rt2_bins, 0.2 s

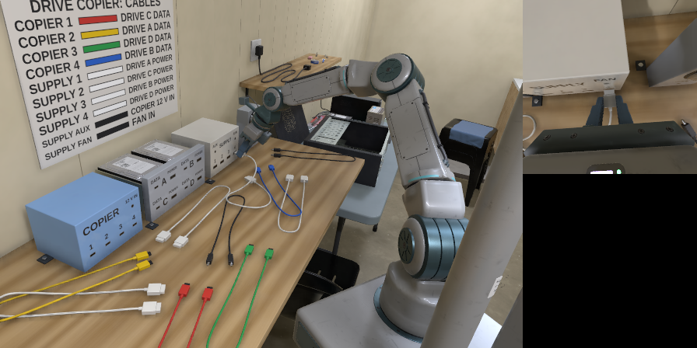R 738 60 40, 39 28 -88, 58 -81 0, 22. Base. Camera -248 565 548, 76 -45 -47, -48 -88 6

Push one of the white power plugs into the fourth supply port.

0 132 131 128 128 128 128 254 128 128 128
